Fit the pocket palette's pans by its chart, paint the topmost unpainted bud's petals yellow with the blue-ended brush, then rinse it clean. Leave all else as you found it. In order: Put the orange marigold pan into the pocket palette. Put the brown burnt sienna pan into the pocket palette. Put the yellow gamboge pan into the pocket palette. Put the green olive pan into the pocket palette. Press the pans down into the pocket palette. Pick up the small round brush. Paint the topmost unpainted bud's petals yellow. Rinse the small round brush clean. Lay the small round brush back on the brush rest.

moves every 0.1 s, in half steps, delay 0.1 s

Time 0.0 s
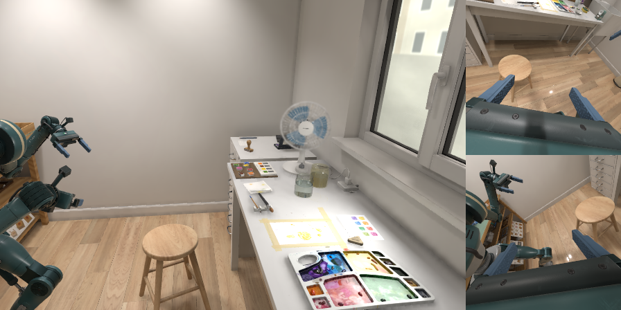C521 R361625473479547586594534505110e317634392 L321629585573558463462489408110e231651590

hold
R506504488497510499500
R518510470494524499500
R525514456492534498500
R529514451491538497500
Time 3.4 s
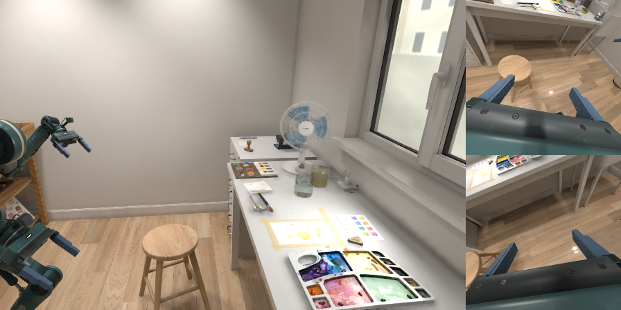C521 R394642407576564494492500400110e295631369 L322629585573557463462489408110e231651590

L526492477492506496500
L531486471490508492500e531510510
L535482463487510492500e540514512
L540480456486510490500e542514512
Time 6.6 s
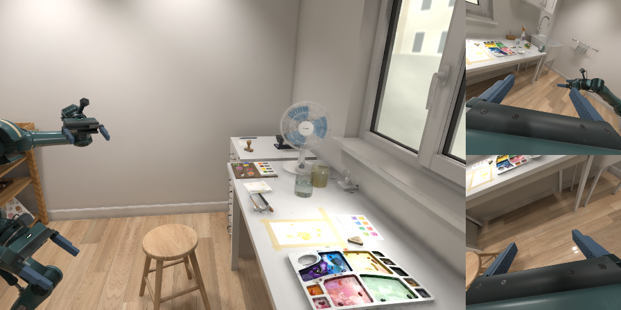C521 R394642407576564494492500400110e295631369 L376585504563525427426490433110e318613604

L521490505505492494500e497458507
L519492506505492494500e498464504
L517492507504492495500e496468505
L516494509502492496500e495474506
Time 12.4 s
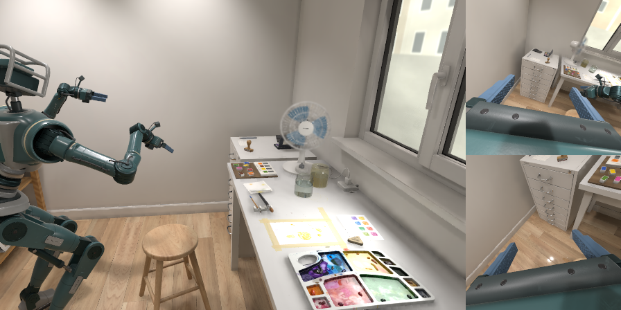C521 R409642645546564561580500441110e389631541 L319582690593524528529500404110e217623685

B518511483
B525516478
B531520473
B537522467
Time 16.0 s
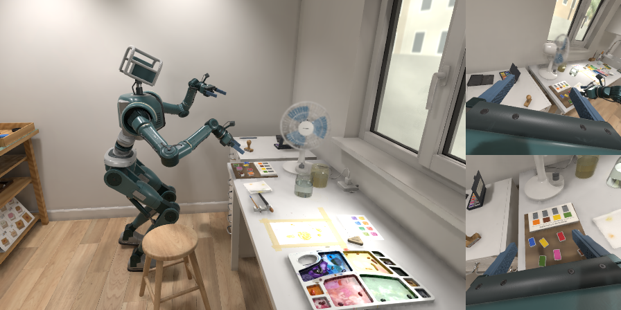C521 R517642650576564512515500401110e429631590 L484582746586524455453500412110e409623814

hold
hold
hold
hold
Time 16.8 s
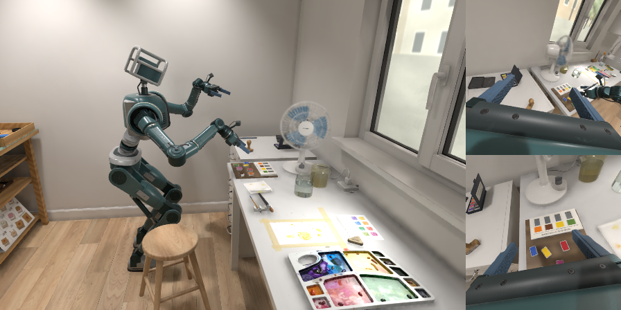C521 R523643650575564514518500402104e433631590 L489582747586524455454500411110e414623815

R522546412500474500460
R520546416502474499460
R520544420502476499460
R518546427500478500460
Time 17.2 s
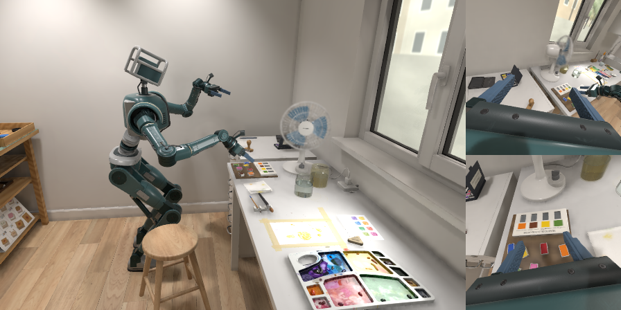C521 R527652633572564527536500407068e423627580 L489582747586524455454500411110e414623815

R511542453500486500466
R504538481500494500500
R499524496500498500500
hold
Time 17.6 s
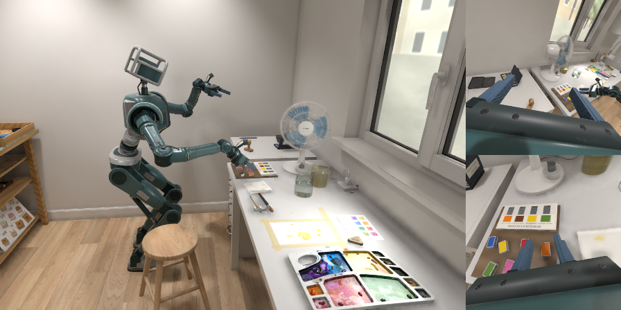C521 R529659626570564532542500409037e422627579 L489582747586524455454500411110e414623815

hold
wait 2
R499518503500510500500
R499534503500518500500
R498536504500514500500
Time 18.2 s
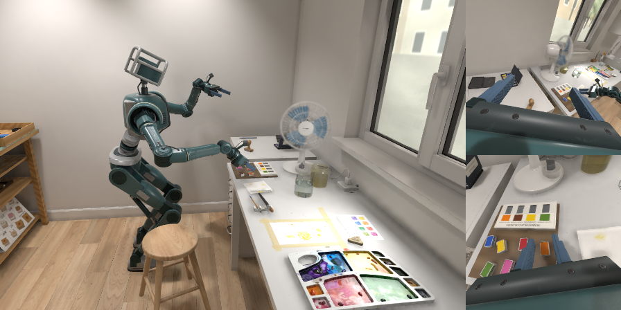C521 R529661626570564530539500408034e421628579 L489582747586524455454500411110e414623815

R500524500
hold
hold
R500500500
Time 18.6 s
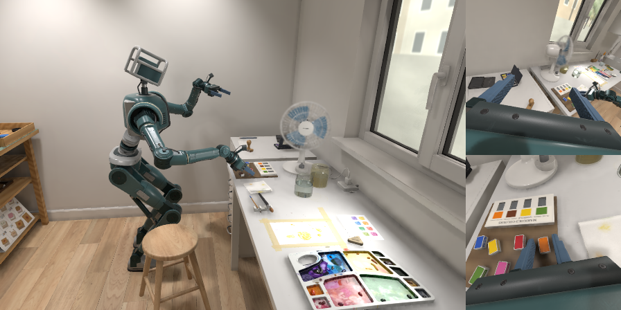C521 R528666627572564526534500406034e421630580 L489582747586524455454500411110e414623815

R500500500500500500475
hold
hold
hold
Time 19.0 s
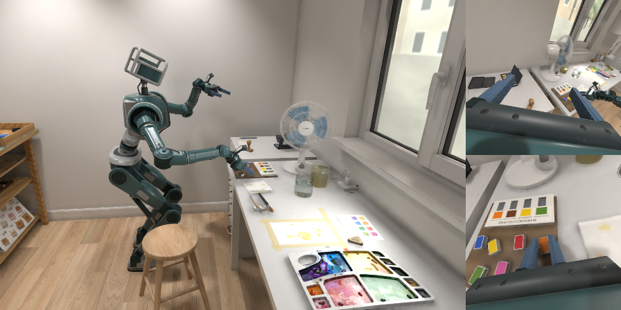C521 R528666627572564526534500406020e421630580 L489582747586524455454500411110e414623815

hold
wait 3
R501466502
R506438508
R523438533500504500500
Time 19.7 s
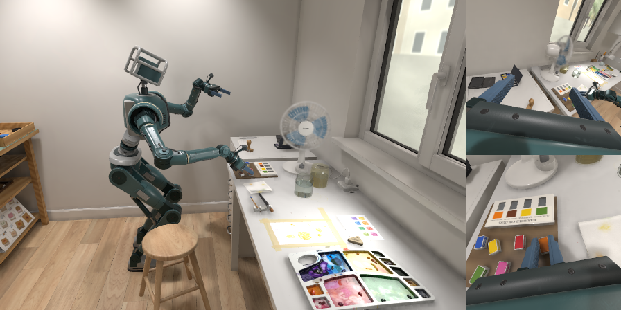C521 R528665627572564526534500406019e421630580 L489582747586524455454500411110e414623815

R540464562500510500500
R556486581500512500500
R560496587500514500500
R560502590499514498500
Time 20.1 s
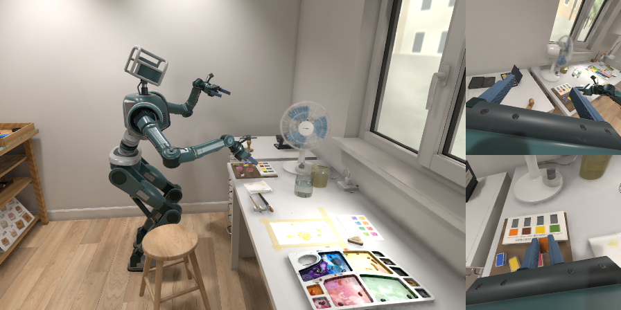C521 R536656638573564522529500404019e431632589 L489582747586524455454500411110e414623815

R557504590499514498500
R557508587499514498500
R552514579500512500500
R534526552500508500500
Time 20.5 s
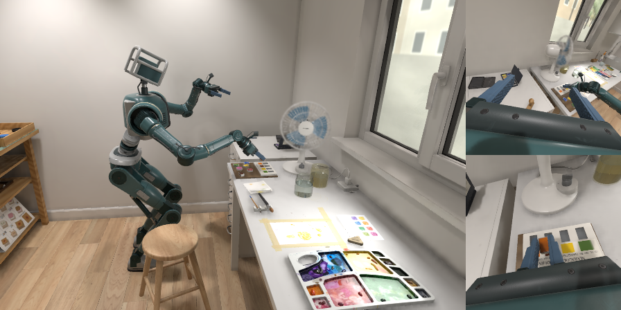C521 R548657656575564515519500402019e445636608 L489582747586524455454500411110e414623815

R514536520
R503528501
R501514497
R500500500
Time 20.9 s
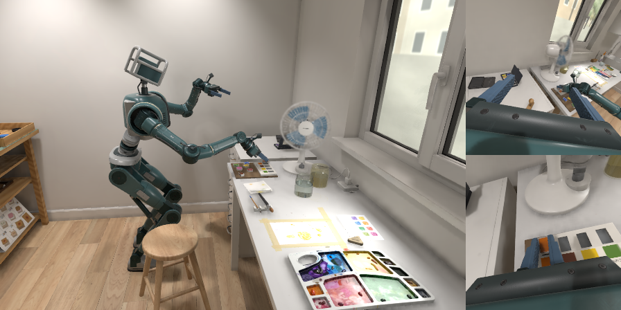C521 R552662663576564512515500401019e448638616 L489582747586524455454500411110e414623815

hold
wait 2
R498502501
R498504501
R497508499
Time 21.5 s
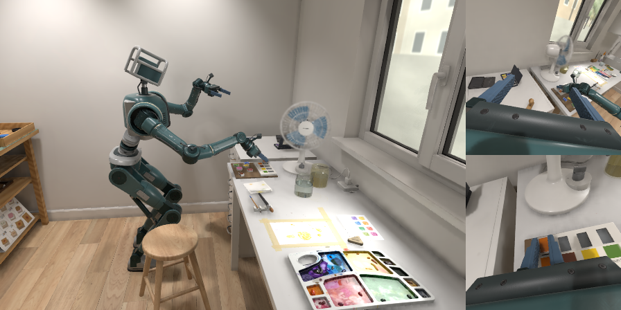C521 R552662663576564512516500401019e448638616 L489582747586524455454500411110e414623815

R498510501
R500512500
R500512500
R500510500
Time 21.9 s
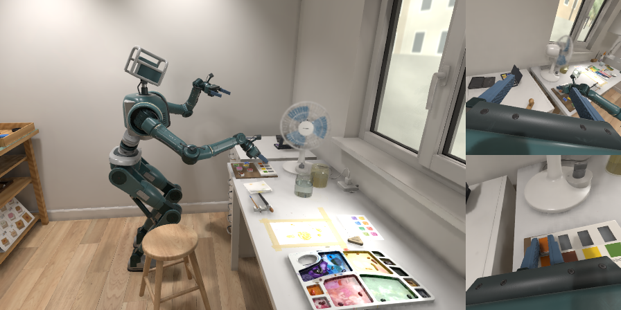C521 R552664663576564512515500401019e448638616 L489582747586524455454500411110e414623815

hold
hold
hold
R500504500500500500510
hold
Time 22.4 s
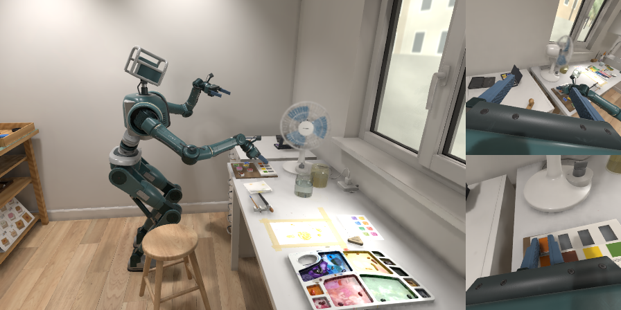C521 R552665663576564512516500401019e447639616 L489582747586524455454500411110e414623815

hold
hold
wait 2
R498474497498502501500
R492450491498506501500
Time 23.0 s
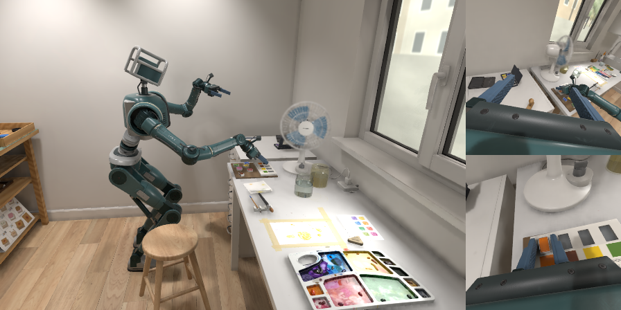C521 R552665663576564512516500401029e447639616 L489582747586524455454500411110e414623815

R481448476500522500500
R467472459500538500500e494496480
R455488446500550500500e492488471
R449494436500558500503e496474466
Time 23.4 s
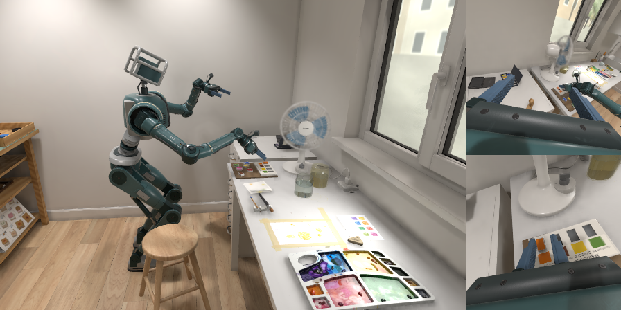C521 R548657658577564501501500400029e447637614 L489582747586524455454500411110e414623815

R445496434500560500500e503462469
R442498433500560500500e506460474
R442498433500560500500e508458480
R439498433501562502500e510458486
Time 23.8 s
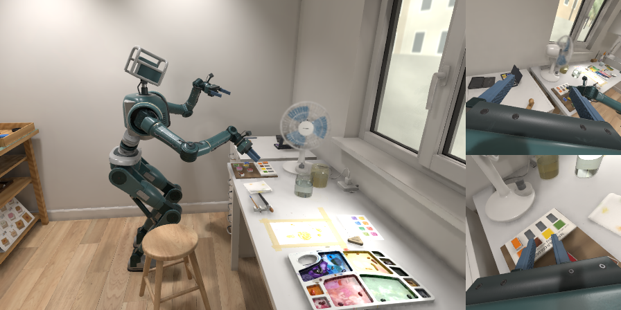C521 R537656645571564470461500408032e447631607 L489582747586524455454500411110e414623815

R437498434499562503500e512454489
R437498437498562501503e512454492
R437500437498562501500e509456492
R440502442500558500500e508460494
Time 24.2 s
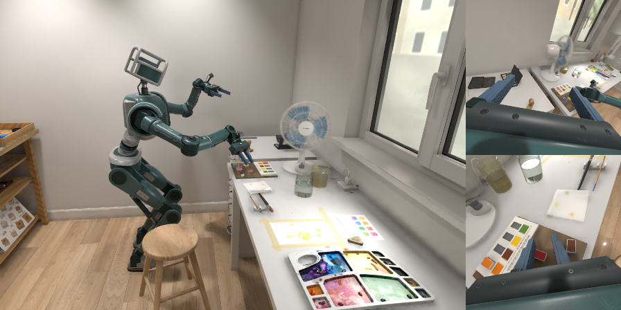C521 R522655630549564441423500437035e449620604 L489582747586524455454500411110e414623815

R457516459500540500500e504474495
R478528479501522502500e502488499
R492524491e504492502
Re500498500
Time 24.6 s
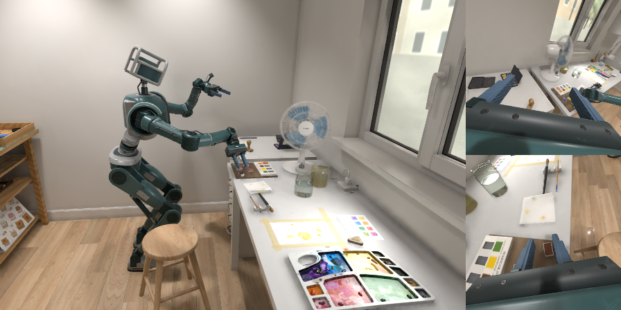C521 R515659623532564431409500458035e450616603 L489582747586524455454500411110e414623815

R500500500
hold
hold
hold
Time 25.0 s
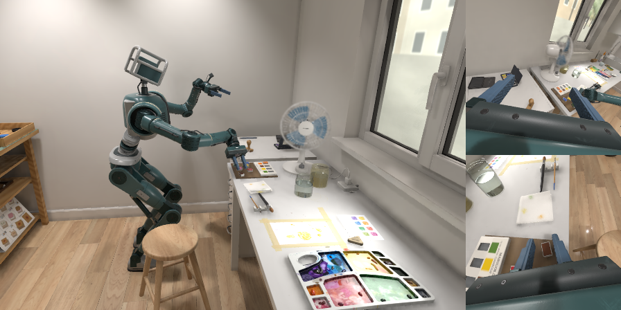C521 R515660622532565431409500458035e450616603 L489582747586524455454500411110e414623815

R498516501498498501500e504494502
R499532503500496500500e503492501
R499536503499496498500e500498500
R498526501500496500500e501498502
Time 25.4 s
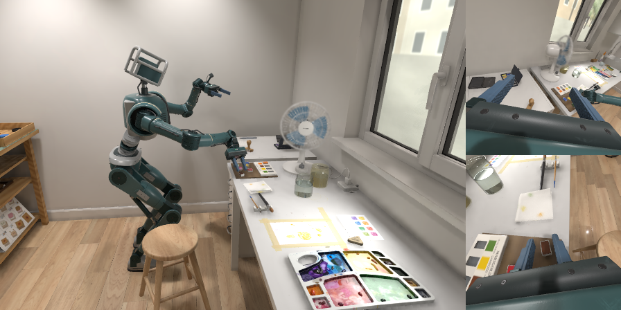C521 R515663623533564431410500457035e450615603 L489582747586524455454500411110e414624815

R498516501e501498502
hold
hold
R500500500500500500474
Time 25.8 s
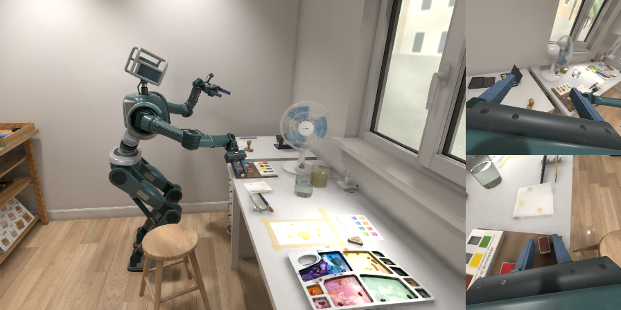C521 R515667623534564431411500455035e450615604 L489582747586524455454500411110e414623815

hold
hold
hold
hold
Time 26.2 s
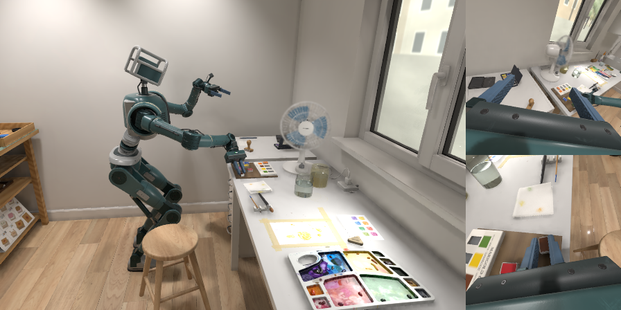C521 R515667623534564431411500455019e450615604 L489582747586524455454500411110e414623815

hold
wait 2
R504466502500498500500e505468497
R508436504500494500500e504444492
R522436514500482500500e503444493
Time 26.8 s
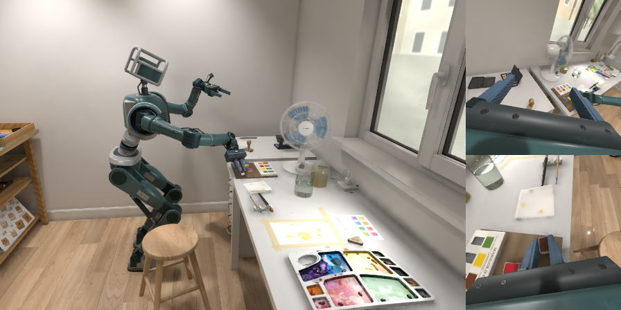C521 R515662623535564432411500454019e451613603 L489582747586524455454500411110e414623815

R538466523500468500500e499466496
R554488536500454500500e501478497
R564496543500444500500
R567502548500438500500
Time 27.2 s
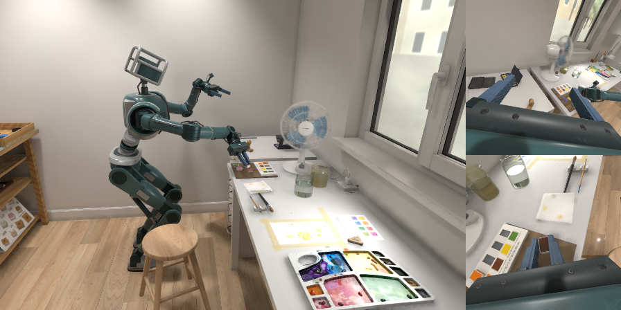C521 R524656629551564443426500433019e451604602 L489582747586524455454500411110e413623815

R567500548502438499500
R566502549502438499500
R566502549502438499500
R564502551500438500500
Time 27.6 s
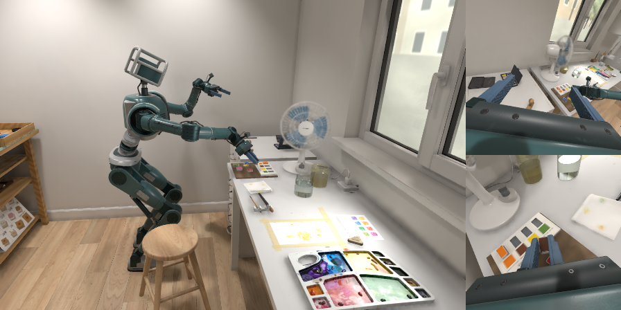C521 R537656639571564470461500408019e451604601 L489582747586524455454500411110e414624815

R561504550500438500500
R560508551500440500500
R556516549503444501500
R537526533502462499500
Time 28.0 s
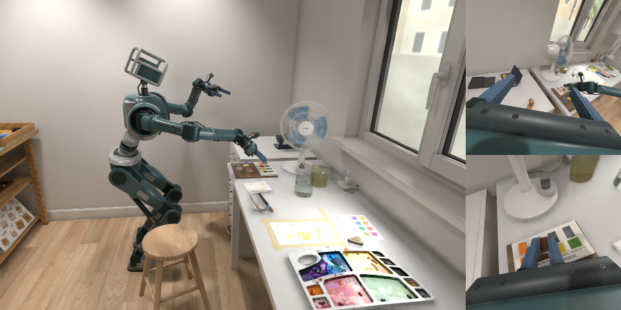C521 R550657650576565502503499400019e451605602 L489582747586524455454500411110e414624815

R516534513502482499500
R502528503
hold
R500502500500500500500
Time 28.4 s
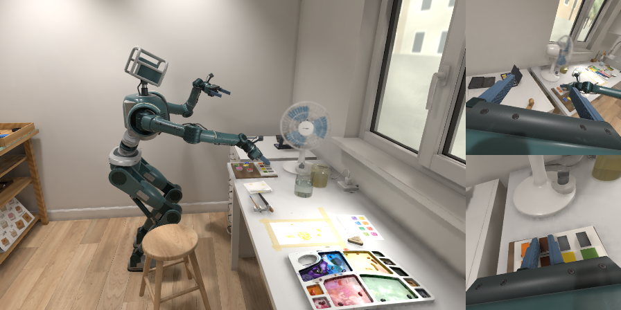C521 R553662653576564512516500401019e452607605 L489582747586524455454500411110e414624815

hold
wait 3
R500504500
R500506500
R499510503
